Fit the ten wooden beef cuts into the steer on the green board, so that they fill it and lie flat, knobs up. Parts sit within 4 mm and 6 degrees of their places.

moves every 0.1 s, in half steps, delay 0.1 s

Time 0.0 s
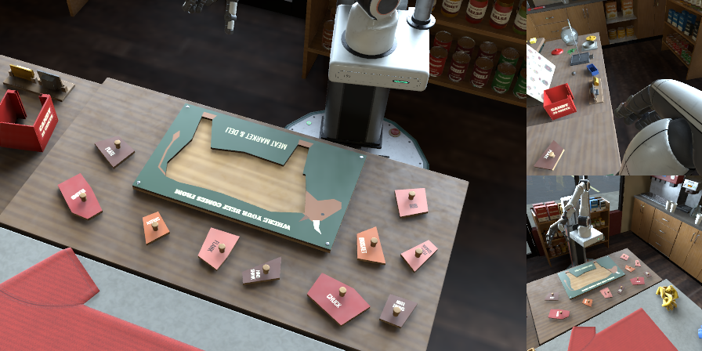C551 R464787620461577449430510570137t521485675i530648677m506649678r482650673l460647646e606714674

hold
Ri499500500m500498500
Ri497500500m500473498r500485502l500497502
Ri494500500m501437479r501441491l502469509
Ri493500499m502422446r502416458l509424494
Rm503444439r503429424l511413455
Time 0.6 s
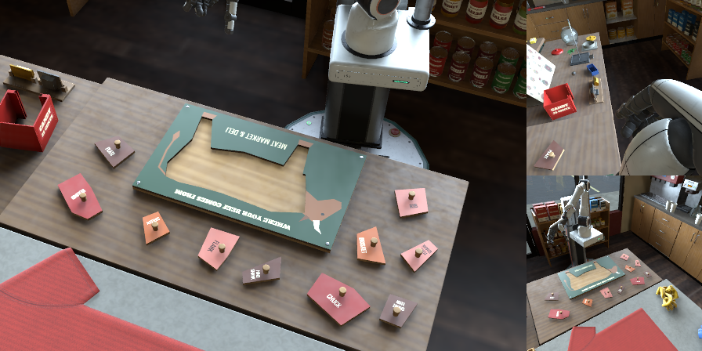C551 R464787620461577449430510570119t521485675i525648677m506601667r483609671l461627653e606714674

Rm502476456r501467433l506445432
Rm501495483r501494464l502484451
Rm500498491l501501481
Ri499501500m500500493r501500498l501501494
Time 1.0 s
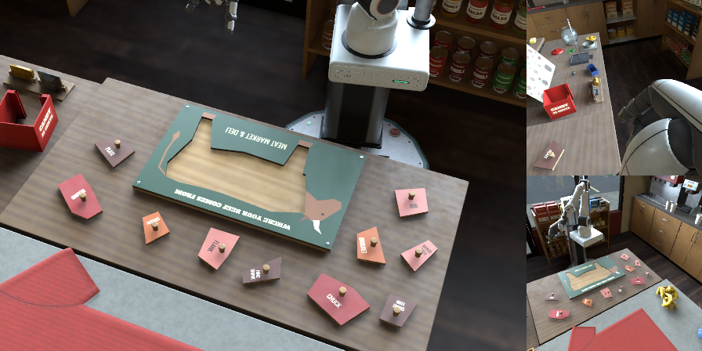C551 R465787620461577449430510570097t521484675i522643678m509562612r485557595l469554590e606714674

R499506486500496500500t500506501i499496500l501501495
R496516465500490500500t500511501i500490500l500501496
R494526442500484503500t500513501i500488500
R494534424500478503500t500513500i500489500
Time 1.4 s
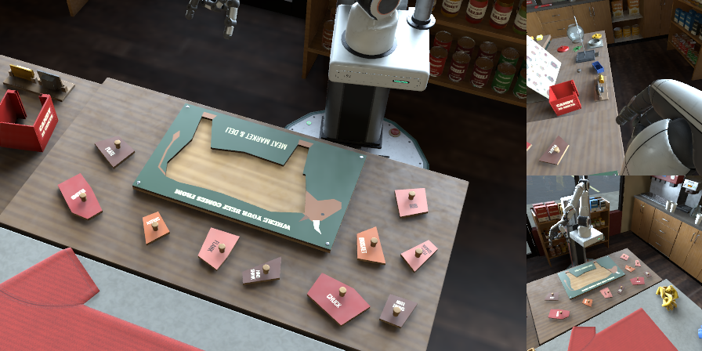C551 R464789615463577448426510567085t522493676i521635678m509562605r486557594l470555585e604713673

R497540411499474502500t500512500i500488500
R499542405497474500500t500513500i500488500
R503542403496472502500t500513500i500489500
R503542403497472503500t500512500i500488500
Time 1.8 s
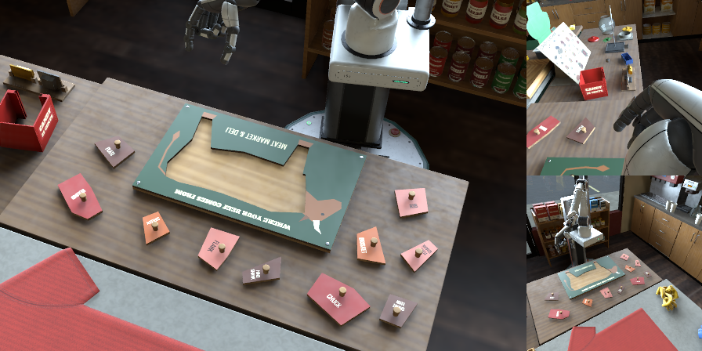C551 R464798595473577442415510552062t522509677i521620678m509562605r486557594l470555585e593711670

R505542405497470503500t500511500i500488500
R506544400497470500500t500510500i500488500
R506540403496470502500t500510500i500489500
R506540403496470502500t500509500i500495500
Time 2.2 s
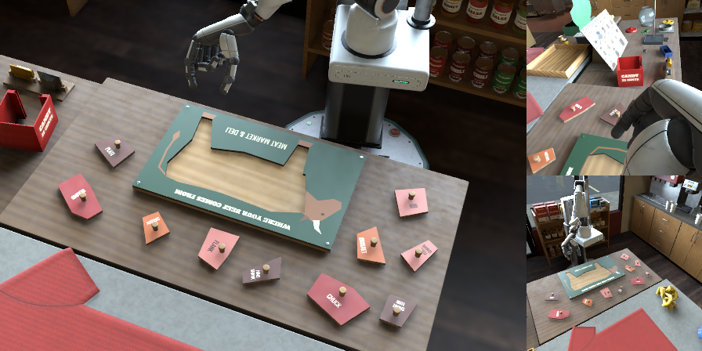C551 R465807573486576436406509532041t522522677i522606678m509562605r486557594l470555585e581709662

R504542402496468502500t500504500i500499500
R504542402496466502500t500508499i501488498m500500498r500500498l501500498
R506542403496466502500t500501500i500497500m500500501r500500499l501500500
R505540407496466502500t500503500i500497500m500500501
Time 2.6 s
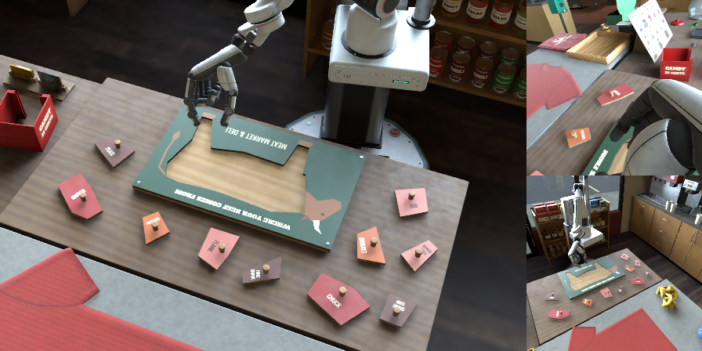C551 R467817552501575434401508508027t522531676i522597677m509562604r486557593l470555584e567711651

R508544407496464502500t501514498i501489498m500500498r500501498l500501498
R512544408496464502500t500502500i499502500m500501500r500500501l500501500
R515542411494464500500r500500501l500500501
R518544410494464500500m500500502
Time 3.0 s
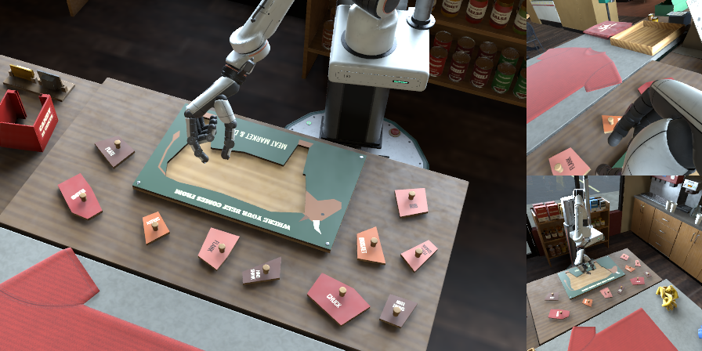C551 R470828531518574435402507481019t522538676i522594677m509562604r486557593l470556584e553718638

R521546413494464500500
R524542416494464500500
R528542417494464500500
R531542419493464499500
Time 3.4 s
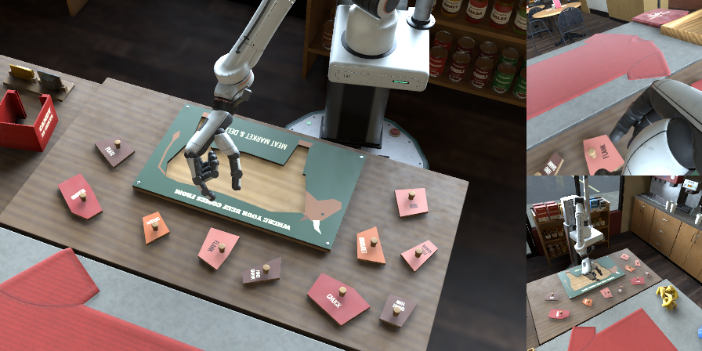C551 R476838512536572441411507454027t521533676i521600678m509562605r486557594l470556585e541728625

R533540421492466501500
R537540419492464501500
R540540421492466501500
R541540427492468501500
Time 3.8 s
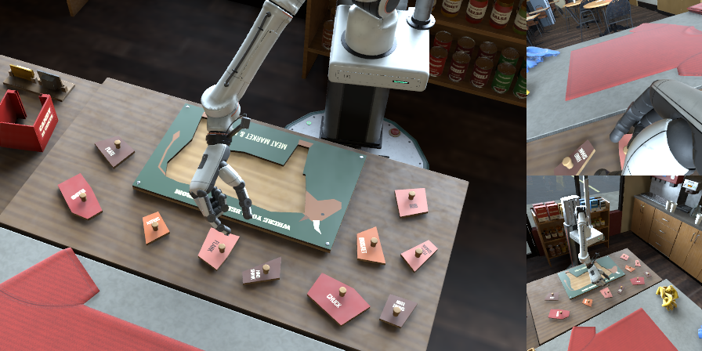C551 R485848495551570450427505431027t521533676i521600678m509562605r486557594l470556585e532743613

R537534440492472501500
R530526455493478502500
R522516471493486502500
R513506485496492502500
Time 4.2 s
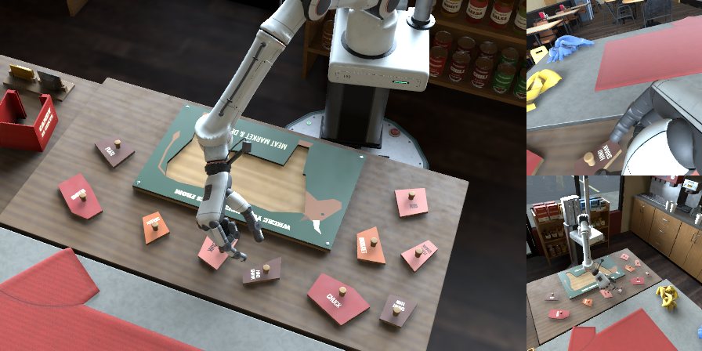C551 R492855483560569459443501418027t521533676i521600678m509562605r486557594l470556585e528758604

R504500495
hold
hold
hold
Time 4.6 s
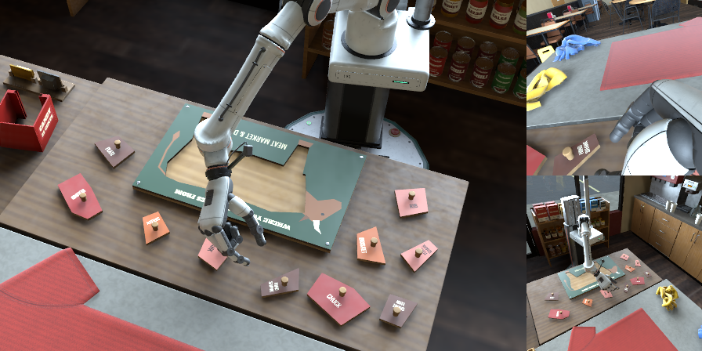C551 R493856481561568460445500417027t521533676i521600678m509562605r486557594l470556585e528761602

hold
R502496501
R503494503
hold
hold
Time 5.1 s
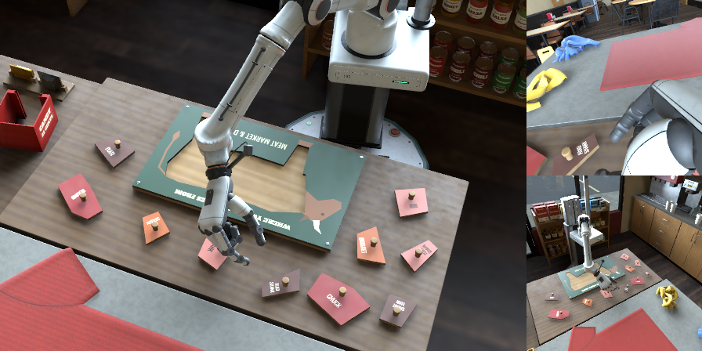C551 R493856482561568459444500417027t521533676i521600678m509562605r486557594l470556585e528761602

hold
R509490492
R520484480498498499500
R534486466498496499500
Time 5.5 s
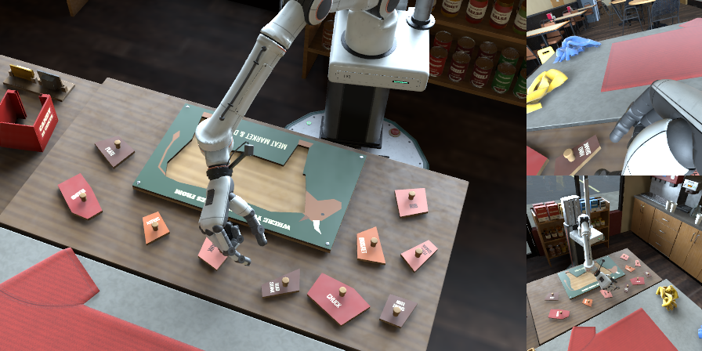C551 R495855480561568459444500417027t521533676i521600678m509562605r486557594l470556585e528761602

R543496458
R542502460500498500500
R533504467498498499500
R519506484
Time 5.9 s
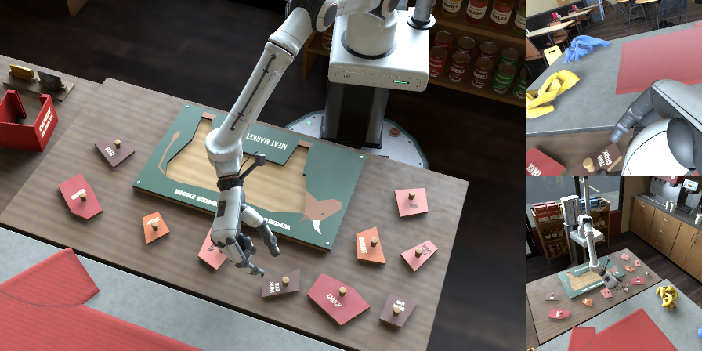C551 R503854472563568461447500415027t521533676i521600678m509562605r486557594l470556585e531763598

R510506495
hold
R502500501
hold
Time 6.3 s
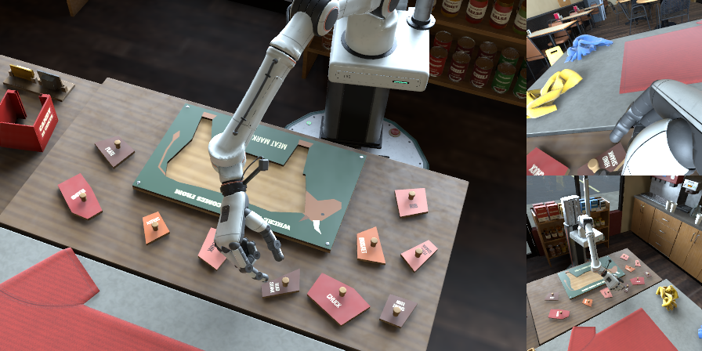C551 R505856470563567461447500415027t521533676i521600678m509562605r486557594l470556585e532765597

hold
hold
R516510493t500503500i500497500
R533522483t500505500i500495500
R538530480
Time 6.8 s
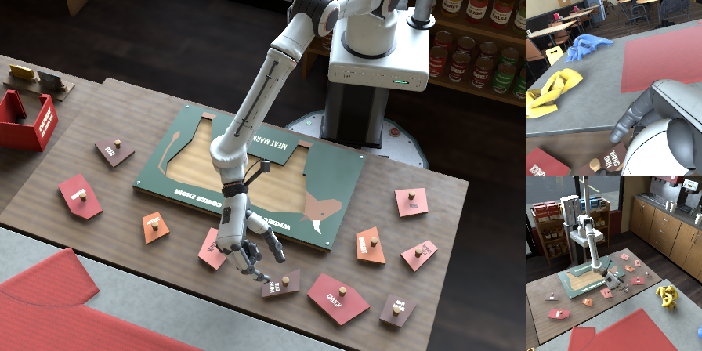C551 R507857469563567461447500415025t522534676i522599678m509562605r486557594l470556585e532765596

R531526485t500504500i500495500
R522520490t500503500i500495500
R512516495t500503500i500495500
Rt500503500i500495500
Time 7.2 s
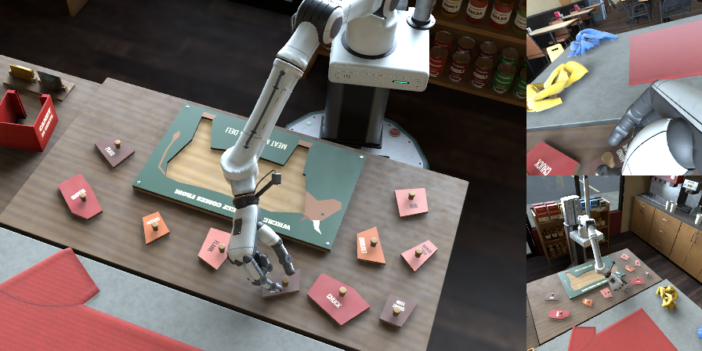C551 R512863465563567461447500415017t522539676i522593678m509561605r486557594l470556585e535768593

Rt500503500i500495500
R502496501t500504500i500494500
Ri500494500
Rt499504500i500494500
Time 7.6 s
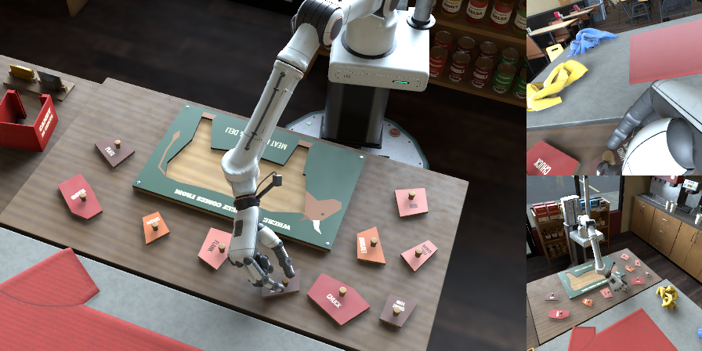C551 R513864465563567461447500415010t522543676i522587678m509561605r486557594l470556585e535769593

Rt499504500i500494500
Ri501494500
Rt500501500i500498499
R502494501t500506498i501493497m500500498r500500498l501500498
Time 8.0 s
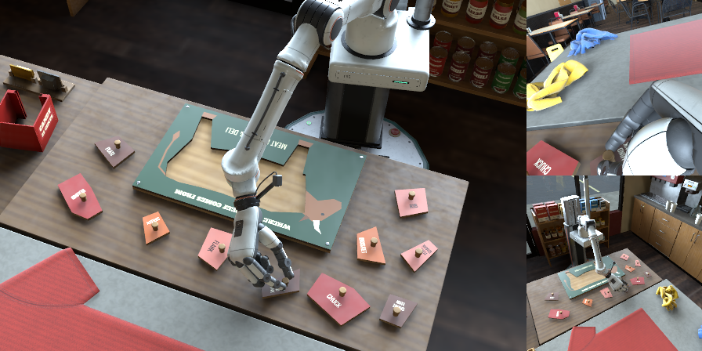C551 R513864465563567461447500415005t521546677i522582679m509561605r486557594l470556585e535769593

R500476503t501512496i502488495m500499495r500500496l501500496
R499452507500502500500t502515495i503486495r500500496
R491436526502510501500m500500495r500500496l501501496
R483436548502520501500m500500495r500500496l501501496
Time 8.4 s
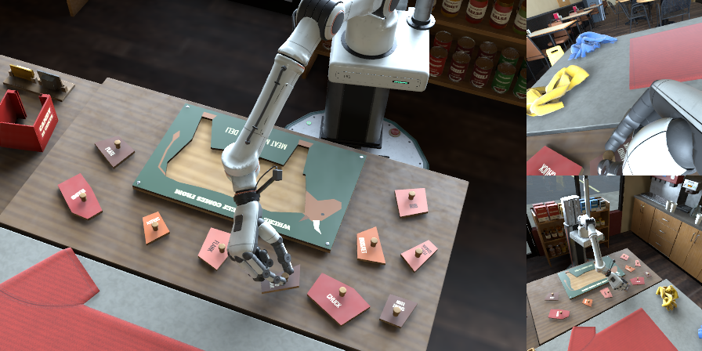C551 R512857466562567459445500416002t521547676i523580678m509561601r486557590l470556581e536766594

R477452567500528500500r500500496
R474476577500532500500i501486495m500500496r500501496l500501497
R473494579500534500500m500500496r500501496l500501497
R474500575500530500500
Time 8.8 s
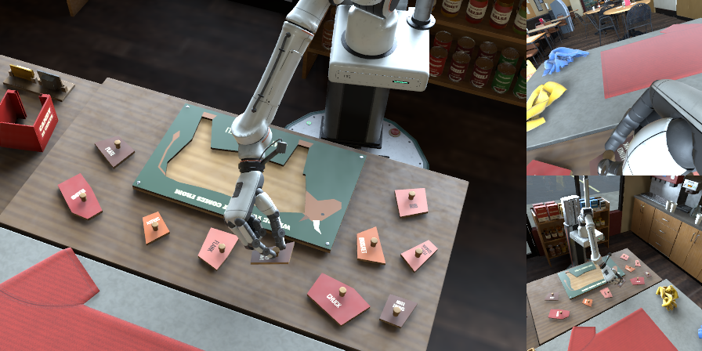C551 R506849480551567446428500430003t521547676i523580678m509561596r486557585l470557577e540747603

R476502572503530500500m500500496r500501496l500501497
R477500567503528500500
R480500564502526501500m500501497r499501497l500501497
R479502566500528500500m500502498r499502498l500501498
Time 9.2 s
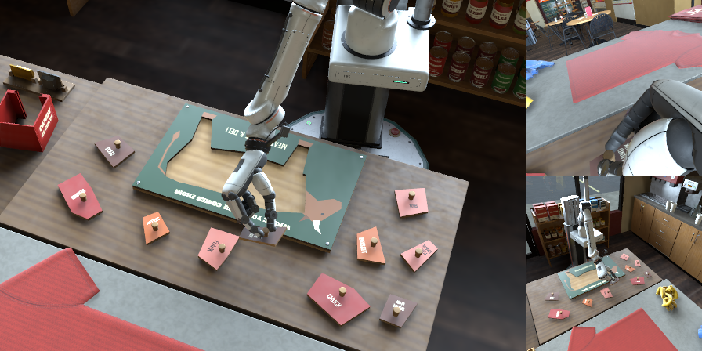C551 R500849494538567437414500448003t521547676i523580678m509562591r486558581l469558574e544737611

R478500563500528500500
R477500562502528501500
R477500564503528500500m500501499r500502499
R477500567501530498500
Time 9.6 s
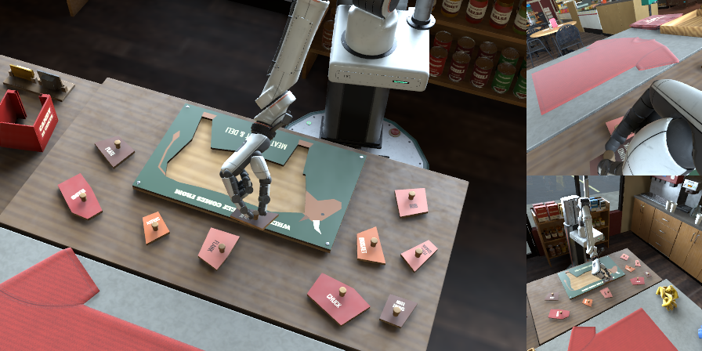C551 R494849507524567430405500467004t521547676i523580678m509564590r486560579l469559572e547730617

R475500570500532500500
R475500570502532501500
R474500575502534501500
R472500576502536501500
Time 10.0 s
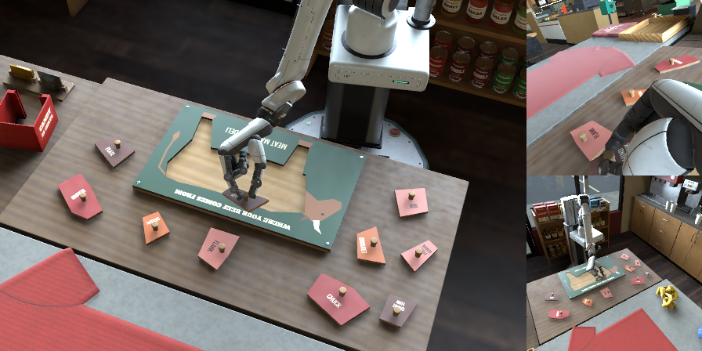C551 R488849522507567426400500490004t521547676i523580678m509565589r486561579l469559572e550726622

R471500578502538501500
R471500578502536501500
R471500580502538501500
R471500578502538501500
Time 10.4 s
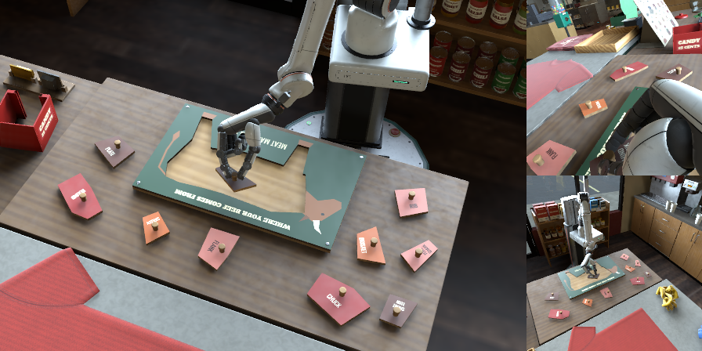C551 R481849539488567427401500517004t521547676i523580678m509565589r486561579l469559572e554722626

R472500576502538501500
R471500578502538501500
R470500576502538501500
R470502576500538500500
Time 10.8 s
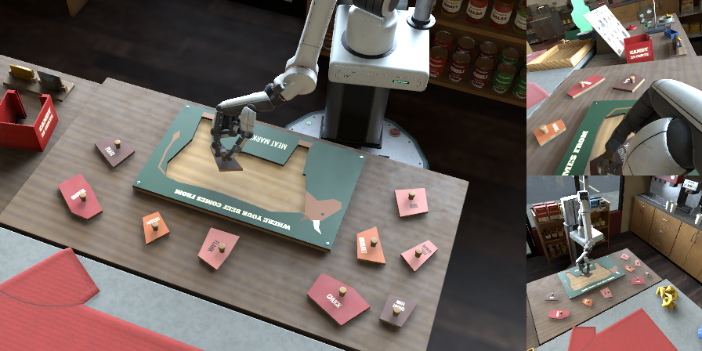C551 R474849556468567433410500543004t521547676i523580678m509565589r486561579l469559572e556721628

R470500576502540501500
R470500576502540501500
R471500575502538501500
R469502574502538501500
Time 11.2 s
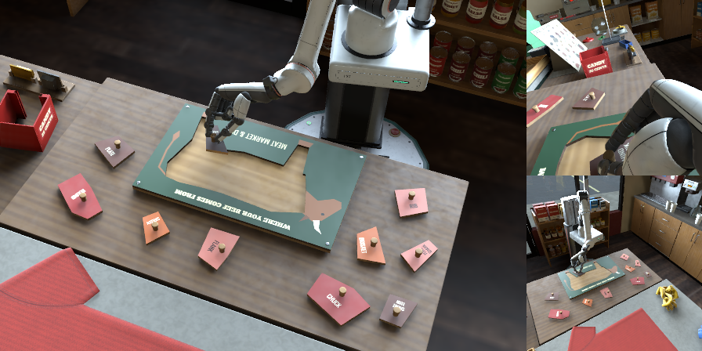C551 R466849573451567444425501566004t521547676i523580678m509565589r486561579l469559572e556720629

R469508571502538501500
R471516565502534501500
R479526550502526501500
R486532532500518500500
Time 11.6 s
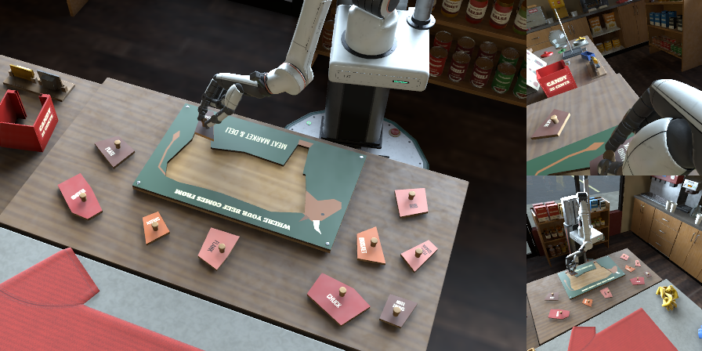C551 R459851588439567458443500582004t521547676i523580678m509565589r486561579l469559572e552722628

R494526516500510500500
R498512506
hold
R500500500
